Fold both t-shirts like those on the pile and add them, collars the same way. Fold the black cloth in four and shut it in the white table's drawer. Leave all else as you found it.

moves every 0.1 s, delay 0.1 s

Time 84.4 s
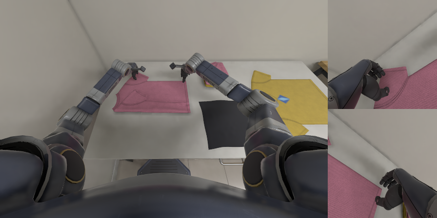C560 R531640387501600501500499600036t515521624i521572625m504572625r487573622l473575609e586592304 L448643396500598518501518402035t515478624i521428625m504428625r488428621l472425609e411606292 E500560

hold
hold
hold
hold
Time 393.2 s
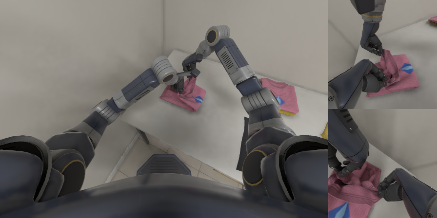C560 R535619370520597489419523554000t515539626i522552626m505554626r488547622l472549609e587590303 L521619341524596487476492403000t513458625i522449626m504448625r487453622l473451609e437607301 E500560

hold
R494504502499500498500 L493504501499500497500
R487508505498500496500 L486508505497500494500
R483510506498500495500 L482510506496500493500
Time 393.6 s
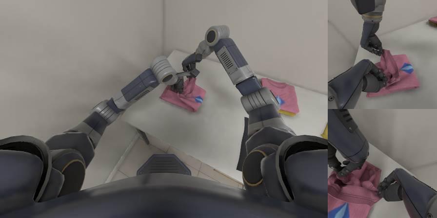C560 R534619370521597488419524554000t515539626i522552626m505554626r488547622l472549609e585589304 L519620342526596486476492403000t513458625i522449626m504448625r487453622l473451609e435608300 E500560

R484510507498500495500 L482510506496500493500
R485510506498500496500 L484510505497500493500
R486509506498500496500 L485510505497500493500
R486510506498500495500 L484510505496500493500
